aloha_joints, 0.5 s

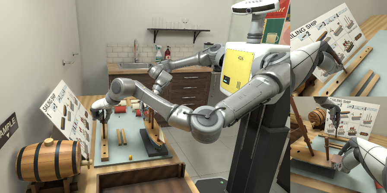R joints 53 50 -56 118 -138 64 -92, 557 -42 104, -1 45 -89, 100 -2 -2, 14, tips 15 30 134, 17 72 135, 7 49 68, -11 47 60. L joints 57 26 -44 81 45 -64 39, 789 37 131, -3 -23 -97, -95 31 -5, 0, tips 16 -38 134, 17 -59 136, 7 -47 77, -11 -43 68. Torso joints 753. Base. Camera 721 843 536, -15 -93 -34, -99 15 2
[1.001, 0.457, -0.766, 1.418, 0.791, -1.126, 0.684, 0.00, 0.016, -0.038, 0.134, 0.017, -0.059, 0.136, 0.007, -0.047, 0.077, -0.011, -0.043, 0.068, 0.933, 0.880, -0.978, 2.052, -2.411, 1.125, -1.609, 0.13, 0.015, 0.030, 0.134, 0.017, 0.072, 0.135, 0.007, 0.049, 0.068, -0.011, 0.047, 0.060, 0.753, 0.000, 0.000, 0.000]

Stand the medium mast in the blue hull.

[1.013, 0.462, -0.759, 1.427, 0.800, -1.142, 0.687, 0.00, 0.017, -0.050, 0.130, 0.019, -0.046, 0.132, 0.007, -0.047, 0.072, -0.011, -0.044, 0.063, 0.932, 0.879, -0.979, 2.052, -2.413, 1.128, -1.607, 0.00, 0.025, 0.062, 0.122, 0.022, 0.040, 0.121, 0.007, 0.048, 0.068, -0.011, 0.047, 0.060, 0.753, 0.000, 0.000, 0.000]
